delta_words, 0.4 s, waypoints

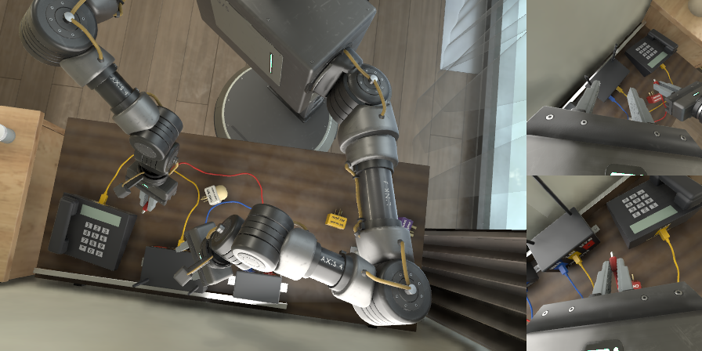R -288 986 62, -31 82 -48, -84 -1 54, 12. L -161 849 -70, -57 79 -22, -36 0 93, 50. Base. Camera 1919, 0 99 13, 100 0 0

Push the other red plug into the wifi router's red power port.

R right 15 down 51 near 47 ccw 18 close 12 L right 0 tipaway 0 B500500500
